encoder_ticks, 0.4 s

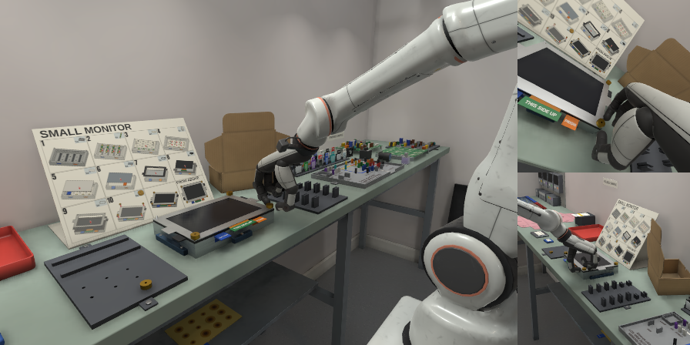R joints 11 -17 134 -2 27 -15, 516 -62 39, 5 -1 -100, 99 -13 5, 13, tips 24 43 154, 24 94 159, 9 62 105, -14 58 93, -30 56 85. Torso joints 355. Base. Camera 11 531 339, 66 -70 -25, -73 -68 -2
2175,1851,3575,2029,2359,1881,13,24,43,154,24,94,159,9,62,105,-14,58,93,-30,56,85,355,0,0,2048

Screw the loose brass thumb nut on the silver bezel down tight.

2237,1881,3549,2318,2445,1387,8,25,43,154,26,83,152,9,62,105,-14,58,93,-29,56,85,355,0,0,2048
